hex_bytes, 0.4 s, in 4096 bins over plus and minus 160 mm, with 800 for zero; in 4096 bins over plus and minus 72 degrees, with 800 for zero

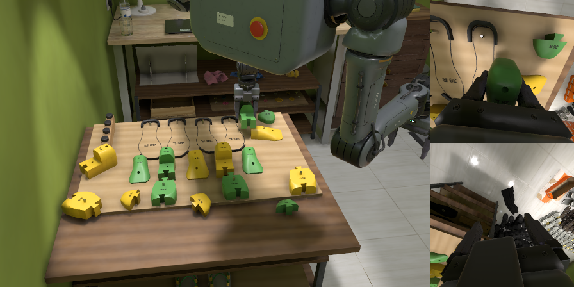R 602 730 1070, 0 100 0, 73 0 -68, 94. L 116 799 1416, 0 100 0, 100 0 3, 59. Base. Camera 892, 0 55 83, 100 1 0

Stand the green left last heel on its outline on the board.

800800800800800800000A7657C90480980B7847A0800800800
